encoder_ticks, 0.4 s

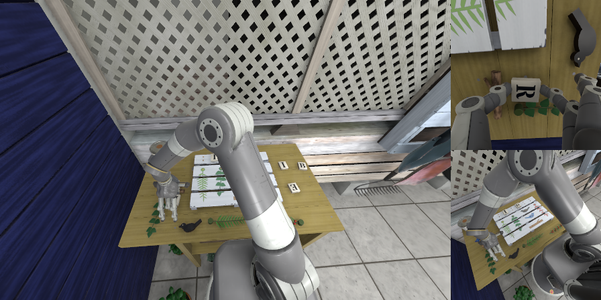R joints -27 38 28 106 -38 49 -118, 410 398 60, 0 0 -100, -99 11 0, 53, tips 0 -40 176, 30 101 173, 0 36 178, -30 103 172. Torso joints 901. Base. Camera 21 152 811, 70 -4 -71, -6 -100 0
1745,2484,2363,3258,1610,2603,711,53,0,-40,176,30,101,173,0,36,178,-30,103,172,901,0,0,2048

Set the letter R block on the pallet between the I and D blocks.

1758,2462,2357,3259,1631,2618,742,38,0,-30,174,30,95,176,0,22,175,-30,96,176,901,0,0,2048
